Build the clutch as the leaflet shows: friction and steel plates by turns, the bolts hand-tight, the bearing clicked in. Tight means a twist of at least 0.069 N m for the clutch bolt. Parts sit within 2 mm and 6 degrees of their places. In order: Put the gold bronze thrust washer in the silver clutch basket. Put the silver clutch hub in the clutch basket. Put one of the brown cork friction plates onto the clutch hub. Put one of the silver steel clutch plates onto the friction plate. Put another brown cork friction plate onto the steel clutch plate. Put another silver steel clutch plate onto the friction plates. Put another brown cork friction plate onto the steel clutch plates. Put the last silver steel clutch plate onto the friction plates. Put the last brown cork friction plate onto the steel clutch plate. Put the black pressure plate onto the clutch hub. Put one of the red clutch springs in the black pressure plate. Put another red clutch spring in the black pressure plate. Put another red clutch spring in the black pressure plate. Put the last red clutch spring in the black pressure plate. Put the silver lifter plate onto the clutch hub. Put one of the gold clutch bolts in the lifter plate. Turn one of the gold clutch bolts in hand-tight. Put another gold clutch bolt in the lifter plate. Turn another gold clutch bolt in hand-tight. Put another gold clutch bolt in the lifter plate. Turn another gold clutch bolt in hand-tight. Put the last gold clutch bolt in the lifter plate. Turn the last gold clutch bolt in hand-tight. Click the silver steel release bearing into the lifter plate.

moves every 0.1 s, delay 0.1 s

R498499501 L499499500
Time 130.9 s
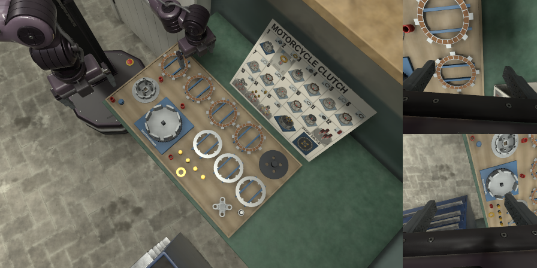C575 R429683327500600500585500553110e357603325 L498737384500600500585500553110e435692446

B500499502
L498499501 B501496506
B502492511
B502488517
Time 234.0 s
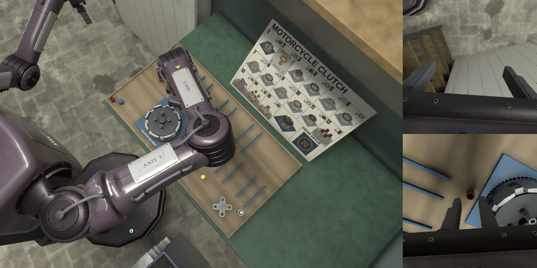C575 R485751347500600500470500405027e505646285 L393736434500600500461500592110e359711356

R500515498
R500513499
R500509499
R500505499
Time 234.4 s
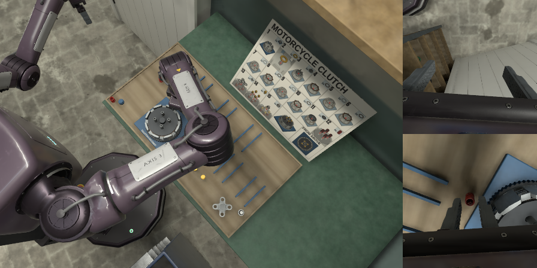C575 R485757347500600500470500405027e505649286 L393736434500600500461500592110e359711356

hold
hold
R500500498500500500473
hold
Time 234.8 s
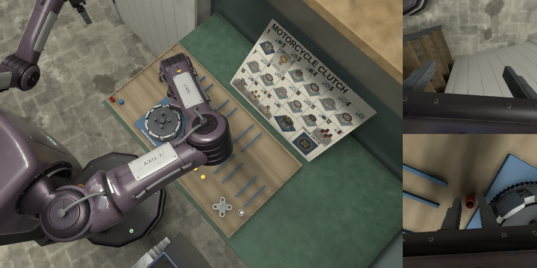C575 R485759347500600500470500405027e505650287 L393736434500600500461500592110e359711356

R500499499
hold
hold
hold
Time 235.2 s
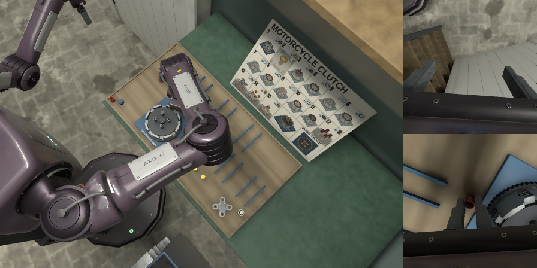C575 R485759347500600500470500405015e505650287 L393736434500600500461500592110e359711356

hold
hold
R499492498
R499483498
R497471495
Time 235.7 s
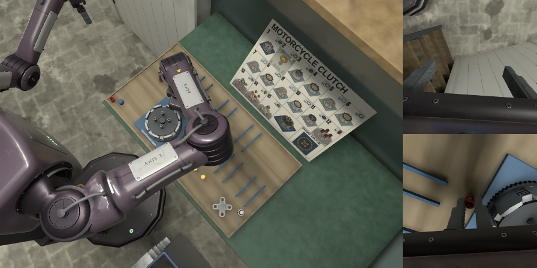C575 R485756347500600500470500405015e505649286 L393736434500600500461500592110e359711356

R494462490e505478490
R488460481
R481464473
R477473466
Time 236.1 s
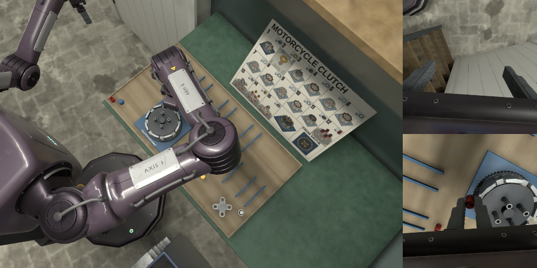C575 R480739339500600500470500405015e508639278 L393736434500600500461500592110e359711356

R475482463
R477492466e504496487
R481499471
R487504480
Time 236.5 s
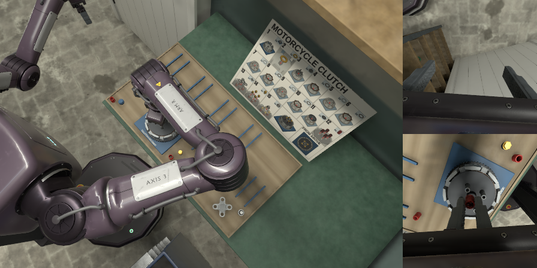C575 R470734325500600500469500405015e511637271 L393736434500600500461500592110e359711356

R492505489
R496503495
hold
R499500499
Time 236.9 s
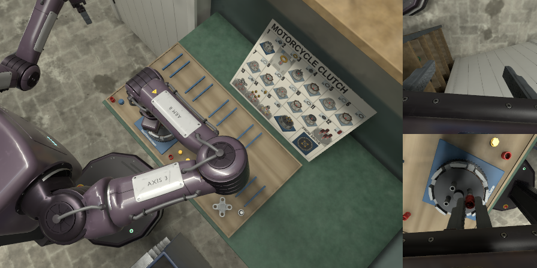C575 R468736322500600500469500405015e511638271 L393736434500600500461500592110e359711356

hold
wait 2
R500504499
R500508498
R500509499
